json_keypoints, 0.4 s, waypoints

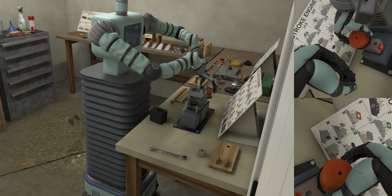R 505 113 133, 4 -8 -100, 92 39 0, 69, tips 13 -2 105, 18 79 105, 4 80 105. L 424 220 191, 0 0 -100, -91 42 0, 23, tips 12 -22 105, 18 -57 105, 3 -58 105. Base. Camera 826 -1275 694, -41 82 -41, 89 46 3
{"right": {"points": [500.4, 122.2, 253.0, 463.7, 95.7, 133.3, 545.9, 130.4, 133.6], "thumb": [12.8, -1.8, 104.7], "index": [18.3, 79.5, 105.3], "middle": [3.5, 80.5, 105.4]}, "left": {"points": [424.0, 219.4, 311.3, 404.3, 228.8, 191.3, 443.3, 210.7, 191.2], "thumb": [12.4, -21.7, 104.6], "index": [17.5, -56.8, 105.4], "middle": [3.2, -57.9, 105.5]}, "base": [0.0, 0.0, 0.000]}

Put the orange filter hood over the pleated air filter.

{"right": {"points": [500.5, 121.4, 253.4, 464.6, 95.4, 133.7, 545.0, 128.9, 134.0], "thumb": [12.7, 0.2, 104.7], "index": [17.2, 76.5, 105.3], "middle": [3.6, 78.0, 105.3]}, "left": {"points": [424.0, 219.4, 311.2, 410.9, 225.9, 191.3, 436.7, 213.9, 191.2], "thumb": [14.8, -33.8, 101.6], "index": [17.1, -48.7, 103.4], "middle": [3.3, -54.3, 104.5]}, "base": [0.1, 0.0, 0.000]}
